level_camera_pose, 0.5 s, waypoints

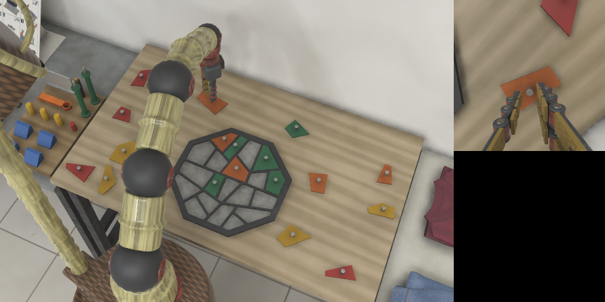R -64 1494 1170, 1 100 0, -36 0 93, 25. Base. Camera 1550, -1 85 53, 100 1 0
R484873542501600500464500593025 B500500500

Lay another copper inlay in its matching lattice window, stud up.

R484880543501600500464500593000
